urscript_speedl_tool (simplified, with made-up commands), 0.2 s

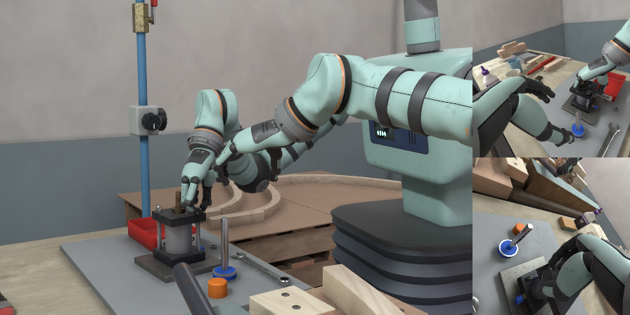R -67 237 894, 0 100 1, -42 1 -91, 4, tips 15 26 90, 15 49 91, 6 37 62. L 19 146 778, -7 82 57, 99 0 11, 60, tips 12 -3 105, 20 -75 105, 6 -76 105. Base. Camera 346, 0 15 99, 100 0 0

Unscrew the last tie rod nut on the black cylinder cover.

right: speedl(in_tool([0.003, 0.001, -0.004, -0.01, 0.04, -1.72]), a=5)
right: rq_move(255)
right: set_thumb([0.000, 0.022, -0.009])
right: set_index([0.004, -0.022, -0.014])
right: set_middle([0.000, 0.000, -0.010])
left: speedl(in_tool([0.000, 0.000, 0.000, 0.00, 0.00, 0.00]), a=5)
left: rq_move(64)
left: set_thumb([0.000, 0.000, 0.000])
left: set_index([0.000, 0.000, 0.000])
left: set_middle([0.000, 0.000, 0.000])
set_base([0.000, 0.000, 0.00])
